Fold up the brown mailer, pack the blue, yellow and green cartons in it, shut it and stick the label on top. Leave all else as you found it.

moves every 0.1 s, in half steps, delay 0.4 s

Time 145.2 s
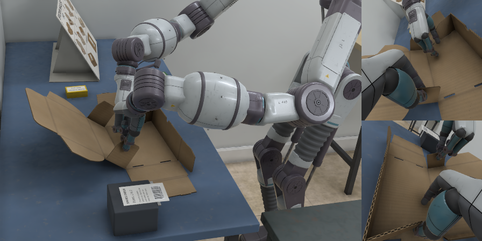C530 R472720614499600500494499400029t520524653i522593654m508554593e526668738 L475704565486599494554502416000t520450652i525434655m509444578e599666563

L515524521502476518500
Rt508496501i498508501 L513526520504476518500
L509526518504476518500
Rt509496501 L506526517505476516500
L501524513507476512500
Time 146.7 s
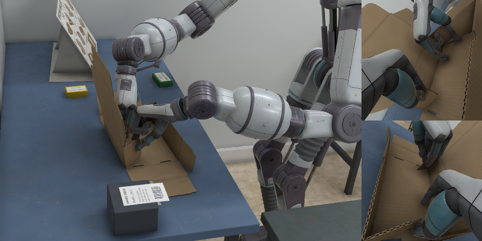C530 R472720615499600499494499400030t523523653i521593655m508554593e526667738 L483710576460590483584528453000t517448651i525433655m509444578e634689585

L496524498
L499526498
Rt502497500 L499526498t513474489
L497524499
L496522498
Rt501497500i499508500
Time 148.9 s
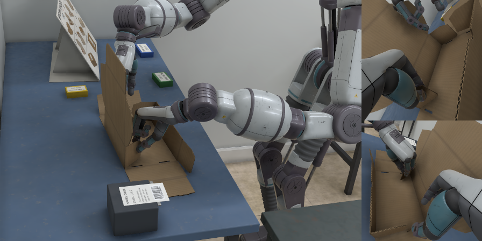C530 R469695627508600495470497405031t522523653i522594655m508554593e523664752 L483712576460590484583528453000t520449651i525433655m509444578e635690585

R480508571494534487500
R480508571496534486500
R479510569496534486500
R480516566494534487500
R481528561494534487500
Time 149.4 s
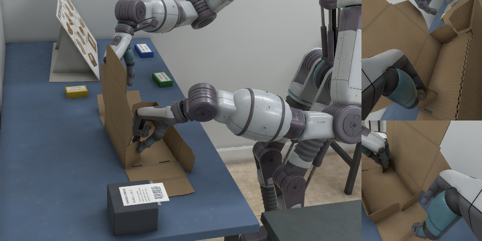C530 R463696647517598485441498420031t522523653i522594655m508554593e531668768 L483712576460590484583529453000t520449652i525433655m509444578e635690585

R482536551497532488500 Lt514474489i506532484
R489528528497520492500
hold
R499504498
hold
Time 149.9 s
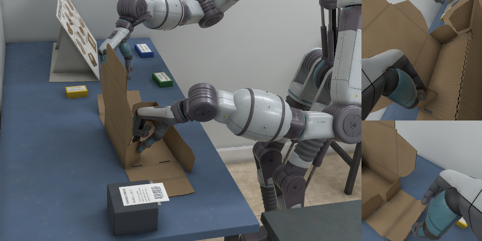C530 R458698665522594473418503443031t522523653i522594655m508554593e540670780 L483712576460590484583529453000t520449652i525433655m509444578e635690585

hold
hold
R500504500
R500502500
R500502500
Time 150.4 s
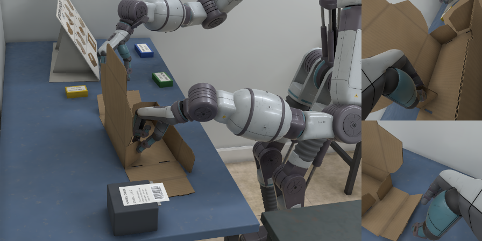C530 R457701668523593470413505450031t522523653i522594655m508554593e542672782 L483712576460590484583528453000t520449652i525433655m509444578e635690585

hold
Lt515474489
hold
R515504498502496503500
R542506493506488510500
R570508487509480515500
R587506484512476519500
R593508483513474520500
R594510484513474520500
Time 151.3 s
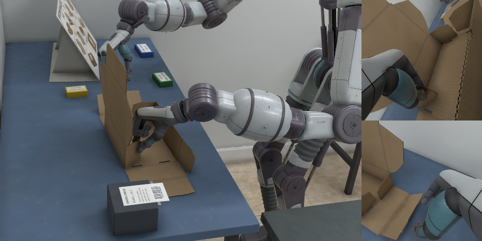C530 R458701668522593471414504449031t522523653i522594655m508554593e543672783 L483712576460590484583528453000t520449652i525433655m509444578e635690585

R593510483513474520500
R590510478513474520500
R579512465513474520500
R562514448513474520500
R546518429513474520500
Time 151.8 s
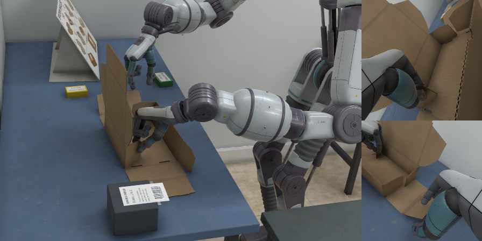C530 R481703666509598485427496432031t522523653i522594655m508554593e550673790 L483712576460590484583529453000t520449652i525433655m509444578e635690585

R535522415513474520500
R529522414513474520500
R523520420512476519500e473510434
R509510438508482514500
R481494465
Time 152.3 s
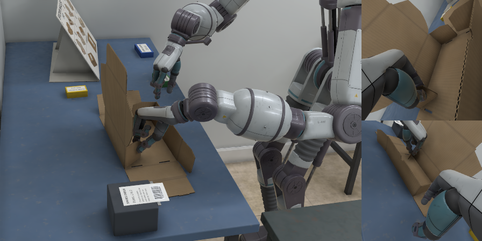C530 R500706655490599496447491416031t522523653i522594655m508554593e553677786 L484712576460590484583528453000t520449652i525433655m509444578e635690585

R468488482
R471492492
R484498493
R493500497
R503502501
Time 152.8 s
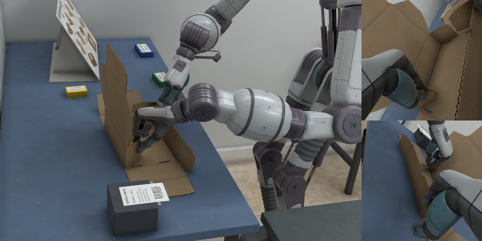C530 R503709637475597502464493407031t522523653i522594655m508554593e546679770 L484712576460590484583528453000t520449652i525433655m509444578e635690585

R513502506
R513500525497506495500
R499496555493516488500
R486492579490522480500
R482490589489524479500
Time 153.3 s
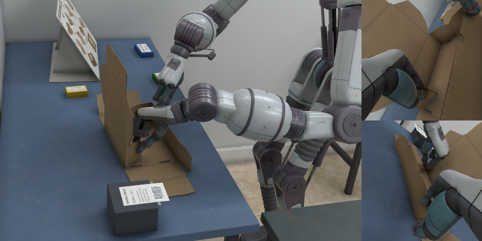C530 R499708636476597502464493407030t522523653i522593655m508554593e544678768 L484712576460590484583528453000t520449652i525433655m509444578e635690585

R474490584489526479500
R466490575488526477500
R449492558488526477500
R429496537489526479500
R412496521489526479500
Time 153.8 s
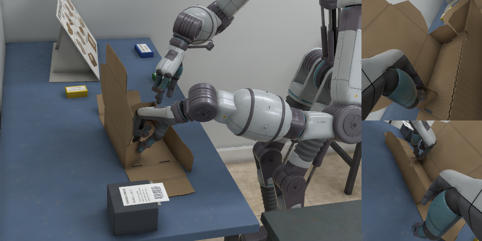C530 R499706651488599498450492414030t522523653i522593655m508554593e551677783 L483712576460590484583529453000t520449652i525433655m509444578e635690585

R405494514489526479500
R405496514489526479500
R407496513487526480500e471492476
R410496514488526481500
R416496512489524483500
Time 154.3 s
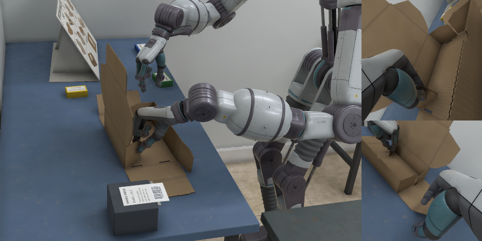C530 R485704665507599487429496430030t522523653i522593655m508554593e551674790 L484712576460590484583528453000t520449652i525433655m509444578e635690585

R440500506493516488500
R471500502497508495500
hold
hold
hold
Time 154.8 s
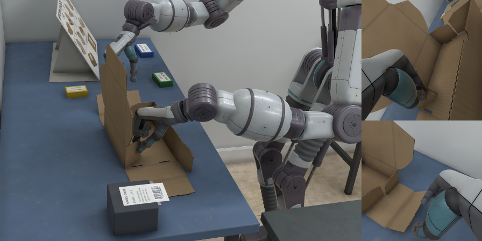C530 R461702668522594472415505448030t522523653i522593655m508554593e544672783 L483712576460590484583528453000t520449652i525433655m509444578e635690585

hold
R497530499 L497518499
R496556500
R497568499 L500520500
R497562495
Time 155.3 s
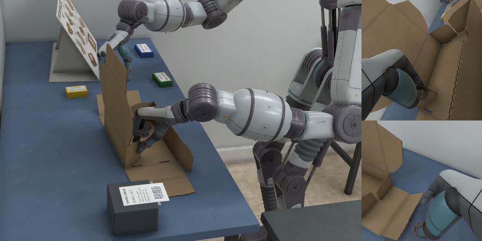C530 R457701668523593470413506451030t521523653i522593655m508554593e543672782 L484712576460590484583528453000t520449652i525433655m509444578e635690585

R508548471497500499500
R519532446494500499500
R521520442493500500500
R517512452494500501500
R513506468494506506500
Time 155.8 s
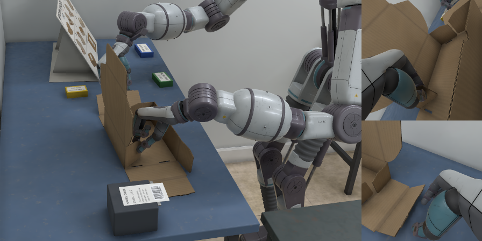C530 R457714668523593470413506451030t521523653i522593655m508554593e546675780 L483712576460590484583529453000t520449652i525433655m509444578e635690585

R507500481495512510500
R507490489493510516500 L499516498
R508482490493504523500 L499512498
R510482489491502527500 L500508500
R510482486489504528500 L498506501e496504509
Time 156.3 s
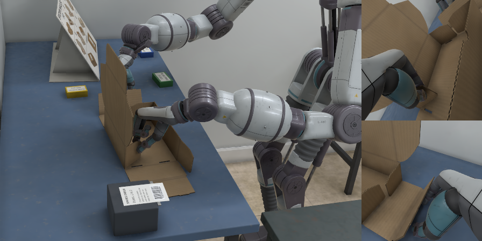C530 R462719656522591465412502452030t521523653i522593655m508554593e549680773 L483712576460590484583529453000t520449652i525433655m509444578e635690585

R513484483488506531500 Lt515474489i507533483e496504509
R515484482487506532500
R518480475491506527500
R518474465497500521500
R513472457501486516500
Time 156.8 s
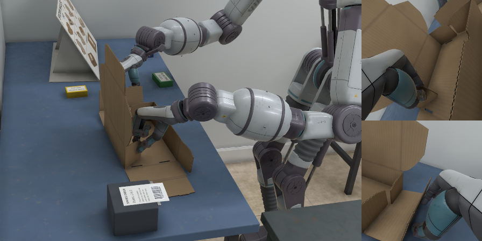C530 R463715653501590457411480458030t521523653i521593655m508554593e560685774 L483712576461591484584528453000t521450652i525434655m509444578e635690585

R508476455503470512500
R505482459505464509500i500499499
R505486462506462506500
R505488462506462506500
R505490466506462506500i500499500
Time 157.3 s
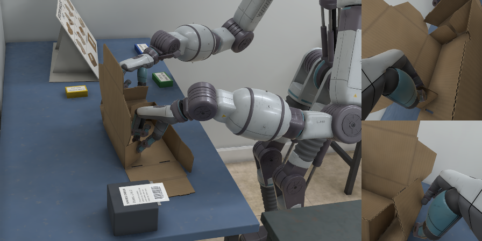C530 R466707645480585451419458460031t521523653i521593655m508554593e570691771 L483712576461591484584528453000t521450652i525434655m509444578e634690586

R507494470504460507500i500499501
R505496474504462507500 L500508500
R501500478506462506500
R502502480506462506500
R499502484506462506500
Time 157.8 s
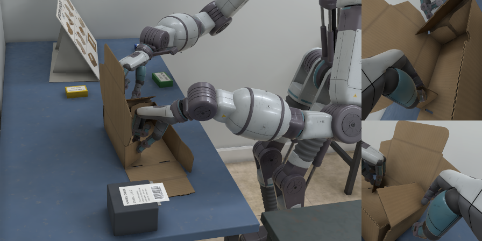C530 R469702635490586450441455434030t521523653i522593654m508554593e545675778 L483712576461591484584528453000t521450652i525434655m509444578e634690586

R500504486506462506500
R502502487504464507500
R503504489504464507500
R501504490504462507500
R501504490504462507500
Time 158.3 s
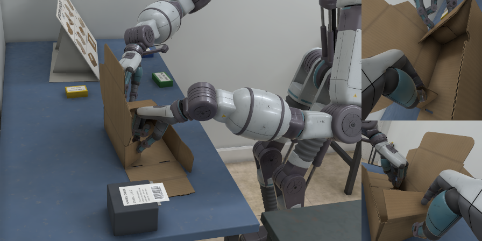C530 R470702629499588453471455416030t521523653i522593655m508554593e523654779 L483712576461591484584528453000t521450652i525434655m509444578e634690586

R502506492507464507500
R502504492507464507500
R500504493505464509500
R501508494505466509500e476482454
R501506497505478504500e482484471
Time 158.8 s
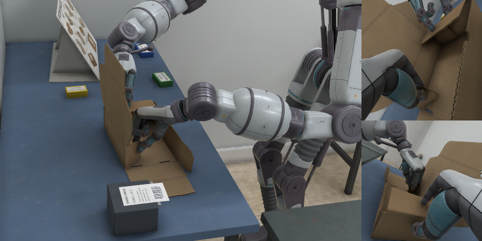C530 R471702626508590458504457410030t521523653i522593655m508554593e519654768 L483712576461591484584528453000t521450652i525434655m509444578e634690586

Ri500499499
hold
hold
R500502500
hold
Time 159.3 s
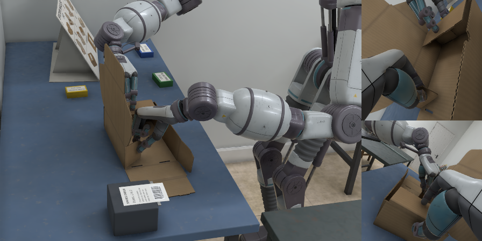C530 R472703625513593464534462414030t521523653i522593655m508554593e514651757 L483712576461591484584528453000t521450652i525434655m509444578e634690586

L500506500
L500502500
Ri500500501 L498500501
hold
hold
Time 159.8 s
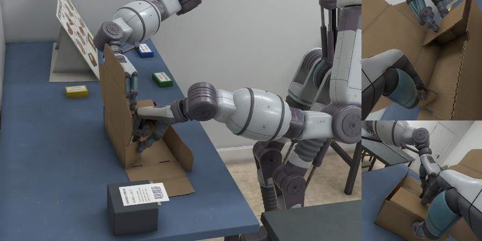C530 R472703625514593465534462414030t521523653i522593654m508554593e513651757 L483712576461591484584528453000t521450652i525434655m509444578e634690586

hold
R502512496515500505500t500501500i500497500
R505522492531500512500t500504500i501494500
R502522492534500514500i500498500
R501522494531500512500t500504501
R502520499524500509500t500503500
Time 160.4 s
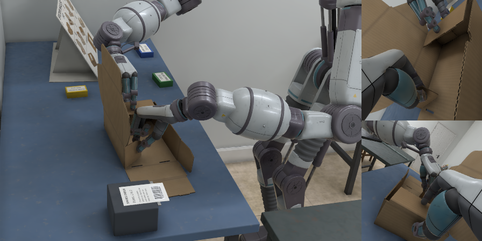C530 R472704625514593465534463414030t521523653i522593655m508554593e513651757 L483711576461591484584528453000t521450652i525434655m509444578e634690585

R500516500519498507500t500504500
R498510501510500505500t500502499i501495499m500500499
R498504501504500502500t500504499i501492499m500500497
Rm500499496
Rt500505499m500500496
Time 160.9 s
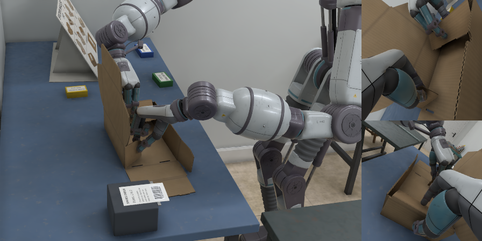C530 R472709625504599491536490407025t522527654i522591655m508554593e507643751 L483711576461591484584528453000t521450652i525434655m509444578e634690586

Rt500506499m500500496
Rt500507499i500495499m500500496
Rt500507499i500494499m500500496
R500498500t501508499i501493499m500500496
Rt501509499i501493499m500500497
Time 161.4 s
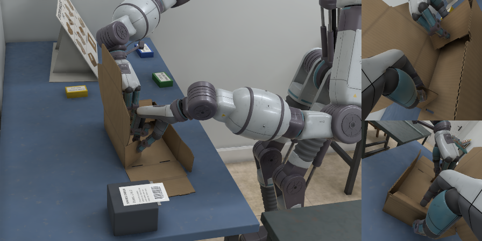C530 R472710625502600495537495407020t522529653i523587654m508554589e506642750 L483711576461591484584528453000t521450652i525434655m509444578e634690586

Rt501510498i501493499m500501497
Rm500501497
Rt500505499i500498500
Ri499500500m500501499
R499502498503500501500t500508498i500497499
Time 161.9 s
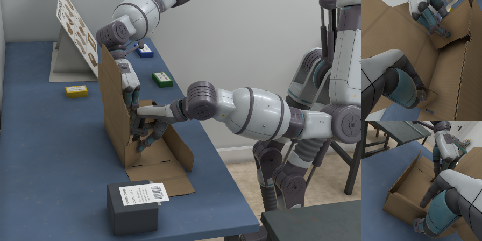C530 R472710626502600495537495407015t522533653i523582654m509554583e506642750 L483711576461591484584528453000t521450652i525434655m509444578e634690586

R498506501t500510498i500495499m500501499
R498506504496500498500t500510498i501494499
R498504508487500494500e510514520
R497504511476500491500i501493499
R496504512469500488500t501508499
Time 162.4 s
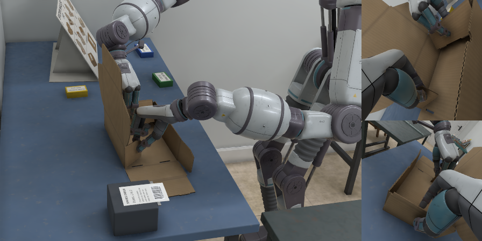C530 R472710626502600496536496407014t522534653i523581654m509555580e506641750 L483711576461591484584528453000t521450652i525434655m509444578e634690586

R495506515466500486500i501492498
R495510515466500486500i501491498
R494516513472500489500t501506499i501490498
R496520509479500492500
R496524505
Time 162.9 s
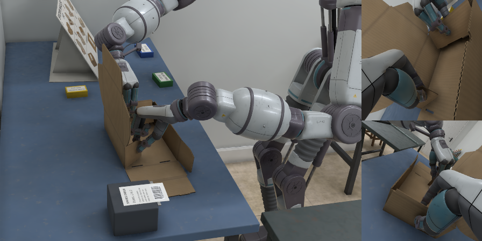C530 R471711627507598481536480409009t522539652i523580654m509556579e510647755 L483711576461591484584528453000t521450652i525434655m509444578e634690585

R499526503500502500500e502504496
R500526500512502504500e490488499
R501526497520500506500e481478495
R501526497526500508500
R501524497529500508500
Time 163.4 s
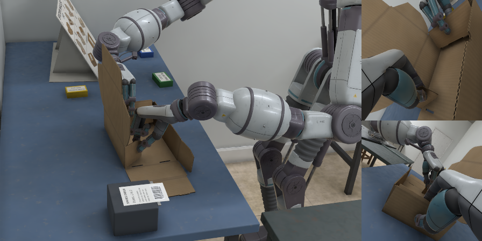C530 R470712629516590460533457416006t523542652i523581655m509556579e517657757 L483711576461591484584528453000t521450652i525434655m509444578e634690585

R501524497522500505500t499505499i501490498m500499502
hold
Rt499505499
Rt500506499i501494498
hold
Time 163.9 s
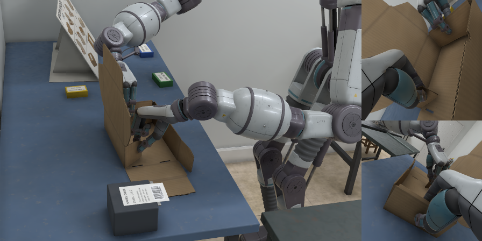C530 R470712629509596475535473410003t523543652i524576654m509556576e512649756 L484711576461591484584528453000t521450652i525434655m509444578e634690586

R500520500i501494498 L497502499
R501508502494500494500
R499494503482500490500t500506498
R499496503479500489500
R498504504480500491500t500507498
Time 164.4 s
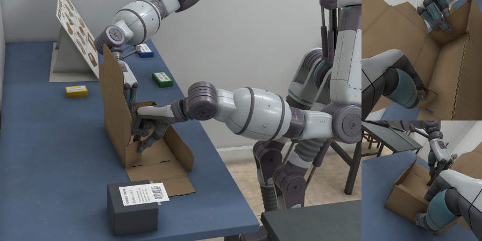C530 R470713629507597478536477409000t523544652i524571653m509556576e511648756 L484712576461591484584528453000t521450652i525434655m509444578e634690586

R499512503483500492500
R499520503487500494500i501493498
R499522503
R500526500502500499500
R502528496511500503500
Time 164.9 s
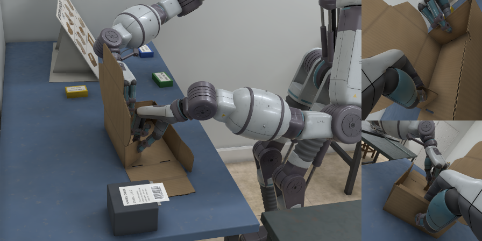C530 R470712629513593466534463413000t522544652i524572654m509556579e515653757 L483711576461591484584528453000t521450652i525434655m509444578e634690586

R504528495523500507500
R503526493529500508500e473468491
R503526493528500506500e473468486
R502524496519500505500e484482489
Re495496491
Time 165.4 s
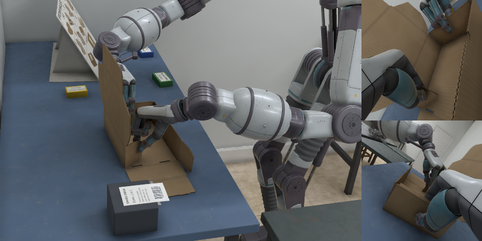C530 R470713629513592463534460415000t523545652i524571654m509557579e517655757 L484711576461591484584528453000t521450652i525434655m509444578e634690586

R502524499
hold
R502524499501500497500
R501528502491498494500
R499532506479498489500
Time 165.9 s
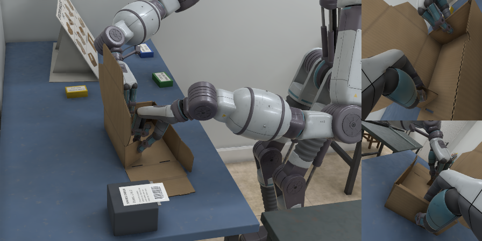C530 R470713629507597478535477409000t523545652i524571654m509556576e511648756 L484711576461591484584528453000t521450652i525434655m509444578e634690586

R498536508475500487500
R496538509475500487500
R500540504494500494500
R502540496518502503500
R505540492533500508500e471466487
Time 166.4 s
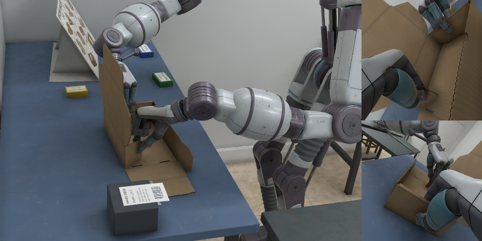C530 R470713629511595470535468412000t522545652i524571654m509557578e514652756 L484711576461591484584528453000t521450652i525434655m509444578e634690586

R505540492536500508500
R505538492534500510500
R504540495533500508500
R503540498524500504500
hold
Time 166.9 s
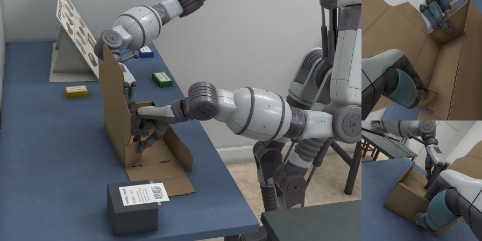C530 R470714629510595470535468412000t522545652i524571654m509557577e514652756 L484712576461591484584528453000t521450652i525434655m509444578e634690586

R501538502
hold
R501536502
R501528502
R501520502
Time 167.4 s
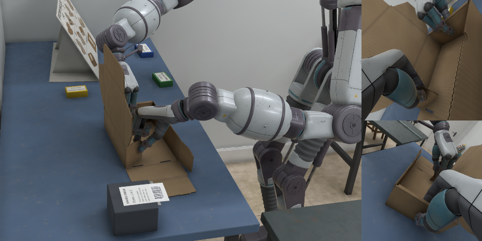C530 R470714628502599489536489408000t523545652i525570653m509556574e508644753 L484712576461591484584528453000t521450652i525434655m509444578e634690586

R501512502
R501506502
R500506507 L498502504500498500500
R498506513502498499500 L498502513
R497506521502496499500 L500504523500498500500
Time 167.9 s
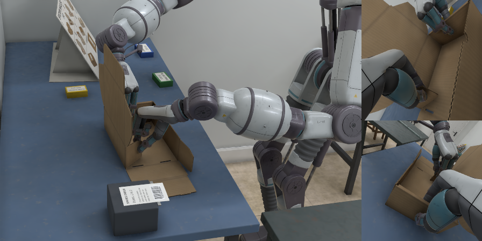C530 R470714628502599489536489408000t522545652i525570653m509556575e508644753 L484712576461591484584528453000t521450652i525434655m509444578e634690586

R495506529i501494498e500492512 L502504529500496500500
R494506532501496497500e500492514 L502504534
R494506532502494499500 L502504534500496500500
R496508528 L502506529502496499500
R495506522502498499500 L500504523
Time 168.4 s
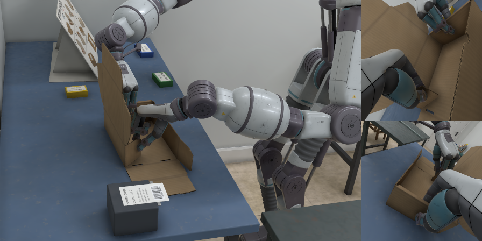C530 R470713631503599490538490408000t522545652i524571654m509556577e508643755 L483711578461591483584528454000t521450652i525435655m509444578e634691588

R498506513501498497500 L502504515500498500500
L501504506
hold
hold
hold
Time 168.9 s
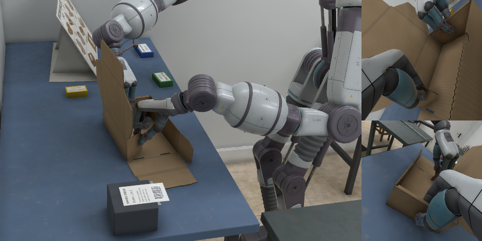C530 R468713638503600491541490409000t522545652i524571654m509556578e508642759 L483711586462591482586528457000t521450652i525435655m509444578e634694594

hold
L503504501
L504506502
L504506502
hold
L501504502
hold
